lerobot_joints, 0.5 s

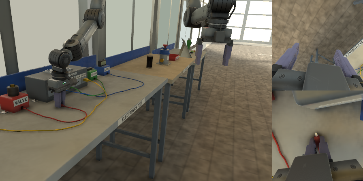R joints 23 4 13 45 18 -69 83, 503 -387 14, -3 -8 -100, -92 39 0, 13. L joints 33 -2 4 70 -16 -104 14, 607 231 257, 0 0 -100, 0 -100 0, 94. Torso joints 686. Base. Camera 1411 -63 404, -95 2 -32, 0 100 5
{"right_j1.pos": 23.4, "right_j2.pos": 3.9, "right_j3.pos": 13.0, "right_j4.pos": 45.1, "right_j5.pos": 18.1, "right_j6.pos": -68.5, "right_j7.pos": 82.6, "right_grip.pos": 14, "left_j1.pos": 33.1, "left_j2.pos": -2.0, "left_j3.pos": 3.7, "left_j4.pos": 70.3, "left_j5.pos": -16.0, "left_j6.pos": -103.8, "left_j7.pos": 13.5, "left_grip.pos": 100, "t1.pos": 686.2, "forward.pos": 0.0, "left.pos": 0.0, "turn_left.pos": 0.0}

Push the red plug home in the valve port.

{"right_j1.pos": 21.4, "right_j2.pos": 3.7, "right_j3.pos": 12.3, "right_j4.pos": 50.5, "right_j5.pos": 19.5, "right_j6.pos": -72.0, "right_j7.pos": 81.6, "right_grip.pos": 0, "left_j1.pos": 33.1, "left_j2.pos": -2.0, "left_j3.pos": 3.7, "left_j4.pos": 70.3, "left_j5.pos": -16.0, "left_j6.pos": -103.8, "left_j7.pos": 13.5, "left_grip.pos": 100, "t1.pos": 686.2, "forward.pos": -0.1, "left.pos": -0.2, "turn_left.pos": 0.0}
